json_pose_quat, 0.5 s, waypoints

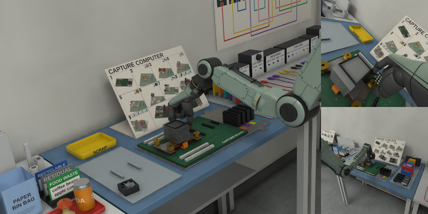R 710 79 855, -1 1 -100, 96 27 -1, 6, tips 3 38 149, 37 72 150, 9 54 84, -14 49 75. Base. Camera -389 1007 1493, 74 -56 -36, -63 -76 -11
{"arm": {"position": [0.710, 0.079, 0.855], "rotation": [0.005, -0.603, -0.798, 0.000], "gripper": 0.006, "thumb": [0.003, 0.038, 0.149], "index": [0.037, 0.072, 0.150], "middle": [0.009, 0.054, 0.084], "ring": [-0.014, 0.049, 0.075]}, "base": [0.000, 0.000, 0.000]}

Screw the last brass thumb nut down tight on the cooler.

{"arm": {"position": [0.711, 0.079, 0.855], "gripper": 0.000, "thumb": [0.014, 0.050, 0.148], "index": [0.031, 0.059, 0.147], "middle": [0.009, 0.054, 0.083], "ring": [-0.014, 0.050, 0.074]}}
